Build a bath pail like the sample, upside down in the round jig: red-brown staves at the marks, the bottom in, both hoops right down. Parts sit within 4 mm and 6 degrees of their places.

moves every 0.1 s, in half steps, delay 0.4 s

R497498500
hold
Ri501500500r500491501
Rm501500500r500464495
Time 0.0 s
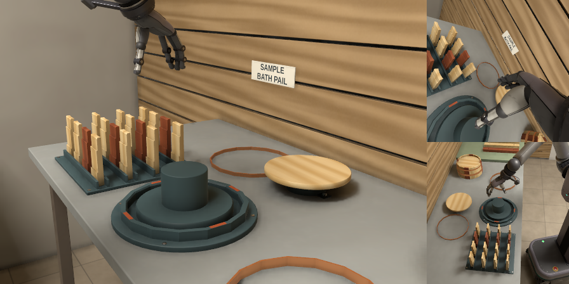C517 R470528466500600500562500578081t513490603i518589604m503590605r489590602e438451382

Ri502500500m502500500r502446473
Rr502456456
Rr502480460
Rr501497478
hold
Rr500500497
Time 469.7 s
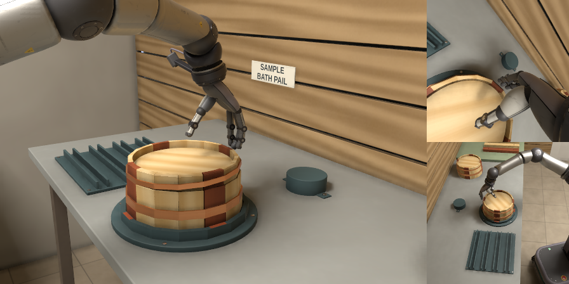C517 R497561456471595485584533544081t513490603i517589604m503589606r489590602e456498386

R498516499
R496514499m500500499
R496510499
Rm500501500
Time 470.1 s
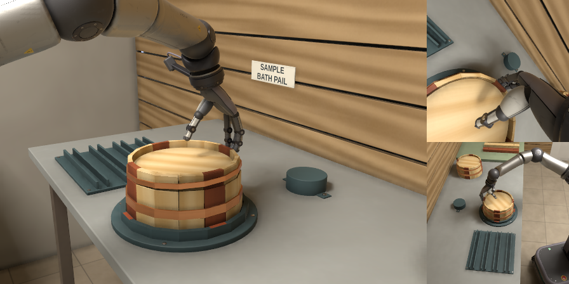C517 R496563456471595485583532545081t513490603i517589604m504590606r489590602e457499385

hold
hold
hold
hold
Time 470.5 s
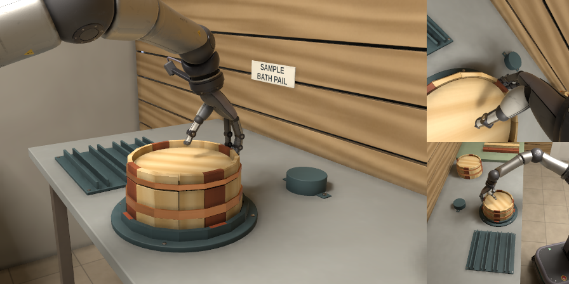C517 R496565456472595485584532545081t513490603i517589604m503589604r489590602e457499385

Rm500501501
hold
hold
hold
hold
Rm500502501
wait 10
Rm500502500
hold
hold
hold
hold
hold
Rm500503499
hold
hold
hold
hold
Rm500502501
hold
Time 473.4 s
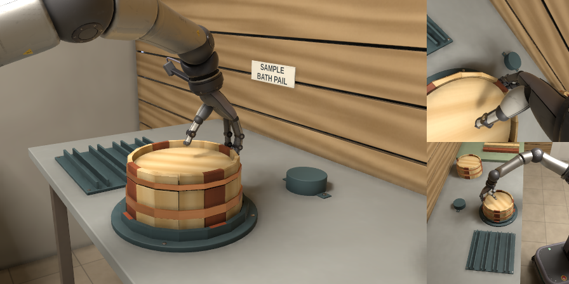C517 R496565456472595485584531545081t513490603i517589604m503590605r489590602e457499385

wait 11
Rm499503500
hold
hold
hold
Rm500503500
hold
hold
hold
hold
hold
hold
Rm501503500
hold
hold
hold
hold
hold
hold
hold
R499496502
R502484504499500502500e501504498
R502468504501498498500m499502500
R501454498505498494500m499499500
R485458483510492485500m500498500
R469472468514486473500m500498500
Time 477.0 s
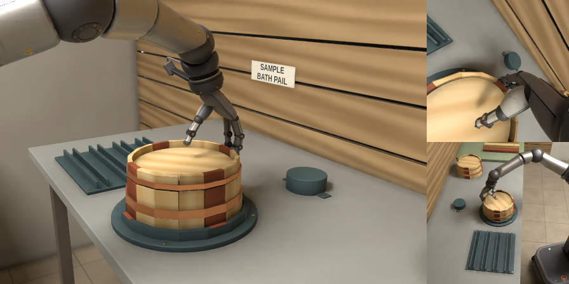C517 R497564456472595485584532545081t513490603i517589604m504592605r489590602e457499385

R457486455519482467500
R452492451522480466500m500499500
R450494450523480468500e498492391
R449496452525478469500e499512389
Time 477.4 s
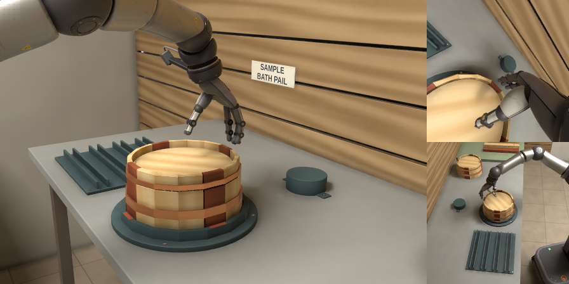C517 R496558454481597488584523549081t513490603i517589604m503591605r489590602e457494378

R449496452525478469500e499532389
R449496452525478469500e499554386
R449496452527478470500e498586381
R451496453528478471500e495638378
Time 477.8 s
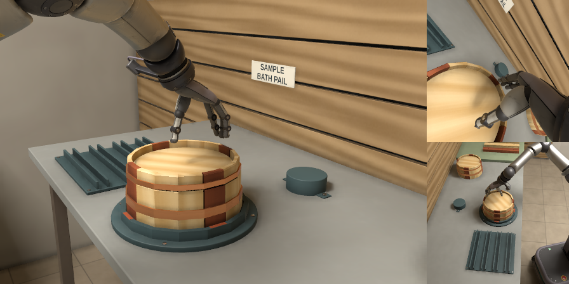C517 R489557445502600501580498560081t513490603i517589604m503590605r489590602e457491359

R452496454531478471500
R455498454531480471500e456710395
R463506460532486469500e434694419
R475514464530494473500e424654439
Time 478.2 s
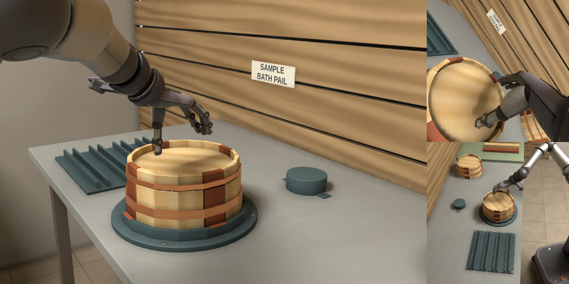C517 R481556437519596519568473568081t513490603i517589604m503590605r489590602e456505338

R485514480522498479500
R492510491
hold
hold
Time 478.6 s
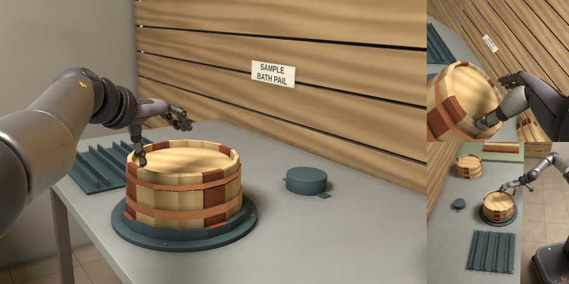C517 R475557430532586540555449567081t513490603i517589604m503590605r489590602e447539322

hold
R499498502
hold
hold
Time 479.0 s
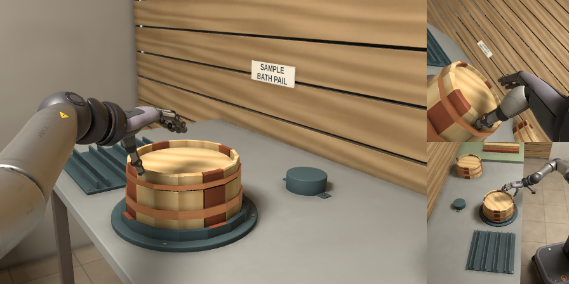C517 R474558429536582544552443564081t513490603i517589604m503590605r489590602e443545320

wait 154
R486500514500492500500
R472502526500482500500
R463504534500476500500
R463504534500474500500
R475504528500480500500
R488508521
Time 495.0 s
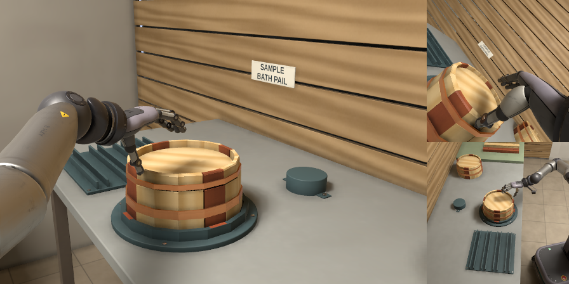C517 R472558431534582545549443566081t513490603i517589604m503590605r489590602e444544321

R500508513
R504510508500498500500
R503510505
R500510503
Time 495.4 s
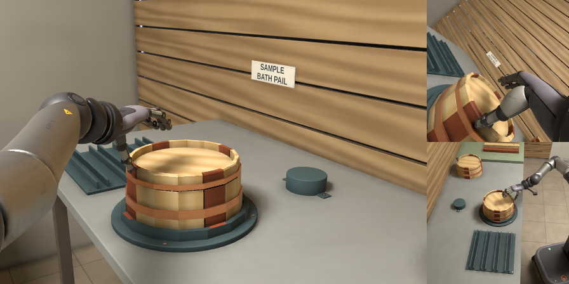C517 R467559436528582549541443572081t513490603i517589604m503590605r489590602e447540323

R500510503
R500512503
R500510503
R500510503e496514502
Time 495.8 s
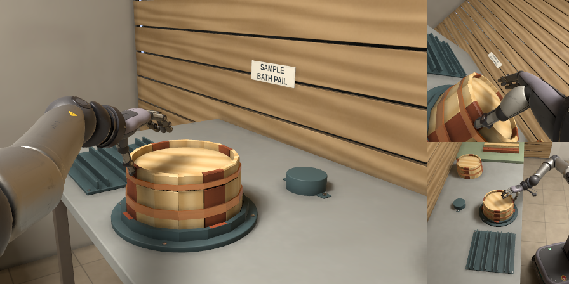C517 R468561437528582549540443572081t513489603i517589604m503590605r489590602e448539323

R500508503
hold
Rt499501500
Rt498502500
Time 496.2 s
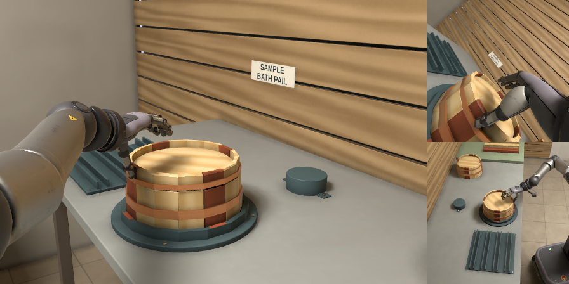C517 R468562437528583549540444572081t513489603i517589604m503590605r489590602e448540323

R500506503t498502500
Rt499503500
Rt499503500
Rt499504500
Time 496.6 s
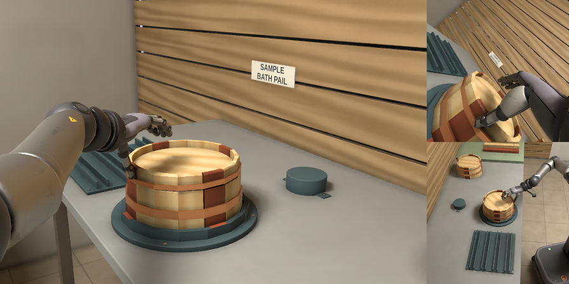C517 R468562437528583549540444572081t513490603i517589604m503590605r489590602e448541323

Rt499504501
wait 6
Rt499503500
hold
hold
Rt499504501
hold
hold
hold
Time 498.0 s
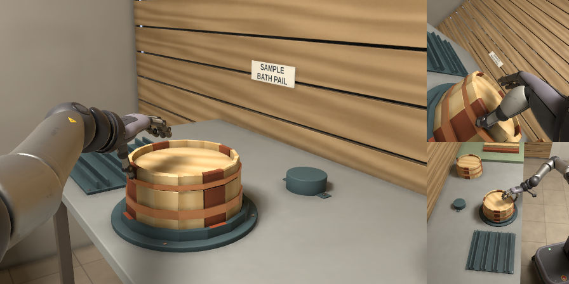C517 R467563437527583549540444572081t513491603i517589604m503590605r489590602e448541323

Rt499504501
hold
hold
Rt499503501
hold
hold
hold
Rt499503500
hold
hold
Rt499503501
hold
hold
hold
Rt499503500
hold
hold
Rt499503501
Rt499503501
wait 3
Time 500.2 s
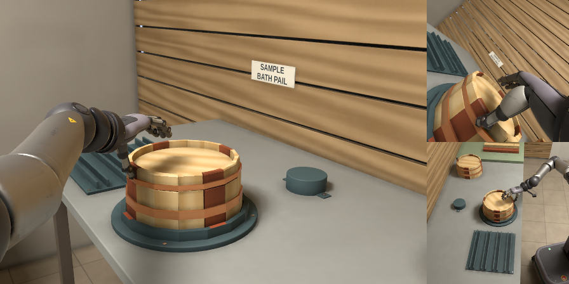C517 R467563437527583549540444572081t513491603i517589604m503590605r489590602e448541323

hold
R505504504
R506504505
R508504506
R508504506t498503500
R508504506
R509504508
Rt497504501
Rt496504501
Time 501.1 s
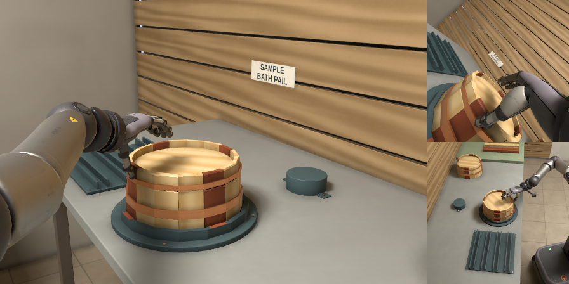C517 R468563437527583549541444572081t514490603i517589604m503590605r489590602e448540324

hold
hold
Rt495505501
hold
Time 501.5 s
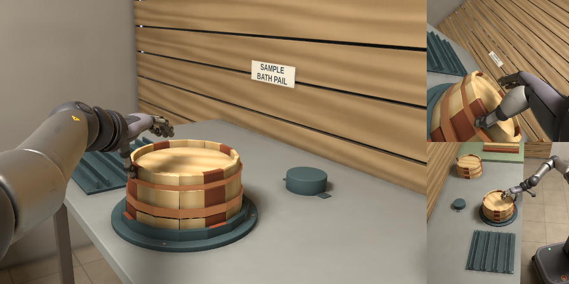C517 R469563437527583549541444572081t514489602i517589604m503590605r489590602e449539324

hold
hold
Rt494505500
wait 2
R505504504501500498500
Rt494505501
hold
Rt494505501
hold
Rt494505500
Rt493505500
hold
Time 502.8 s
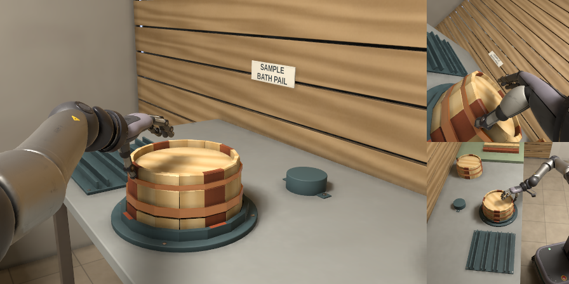C517 R468563437527583549541444572081t513490603i517589604m503590605r489590602e448540324

Rt493505501
hold
hold
Rt494505500
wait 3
Rt493505500
hold
R506504505
hold
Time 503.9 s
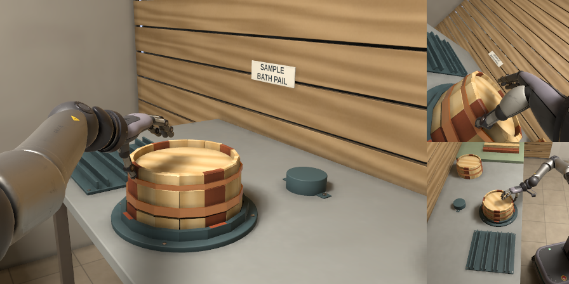C517 R468563437527583549541444572081t513490602i517589604m503590605r489590602e448540324

hold
hold
hold
Rt494505500
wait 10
R503502503
R500498500
R496492499
R491484495t495504500
R487478494
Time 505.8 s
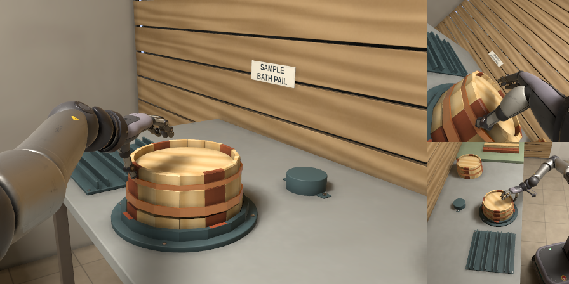C517 R468563437527583549541444572081t513490602i517589604m503590605r489590602e448540324

R485476493
R488482496t500501500
R494490498t502499501
Rt504496501
